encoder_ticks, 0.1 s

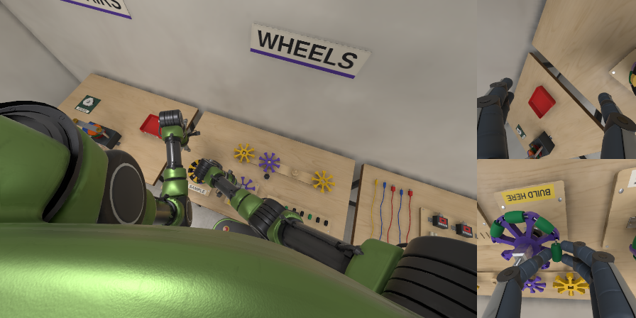R joints -62 24 48 -25 -112 -16, 344 121 108, 19 -13 -97, 14 98 -11, 11, tips 0 -15 145, 12 14 146, -12 13 147. L joints 24 0 101 0 -106 0, 488 404 217, 51 23 -83, -75 -34 -56, 126, tips 0 75 145, 12 -74 147, -12 -74 147. Torso joints 831. Base. Camera 90 18 1033, 39 11 -91, 27 -96 0
1337,2316,2590,1765,775,1865,11,0,-15,145,12,14,146,-12,13,147,2322,2043,3194,2048,841,2050,126,0,75,145,12,-74,147,-12,-74,147,831,0,0,2048

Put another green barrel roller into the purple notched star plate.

1337,2311,2596,1762,782,1854,0,0,-7,142,12,9,144,-12,7,144,2323,2044,3194,2048,841,2050,126,0,75,145,12,-74,147,-12,-74,147,831,0,0,2048
